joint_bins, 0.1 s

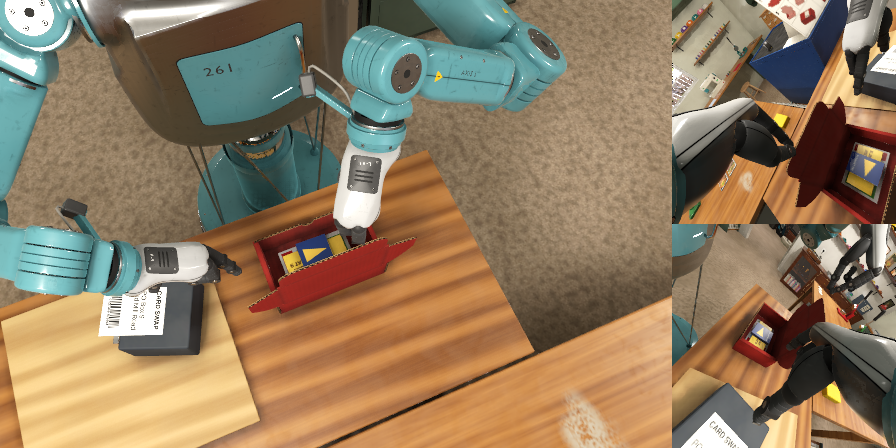R joints 56 46 -32 116 90 -89 -26, 434 -178 182, 1 0 -100, 17 99 0, 72, tips 15 -12 123, 15 106 124, 6 43 75. L joints 84 24 -52 117 60 -101 47, 472 47 272, 0 0 -100, -87 50 0, 0, tips 15 -41 123, 17 -53 125, 6 -44 68. Torso joints 269. Base. Camera 705 -64 930, -34 13 -93, 37 93 -1

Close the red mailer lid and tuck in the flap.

128 128 128 128 128 128 128 190 128 128 128 128 128 128 128 128 128 128 123 123 125 120 126 137 0 128 128 128 128 128 128 128 128 128 128 128 128 128
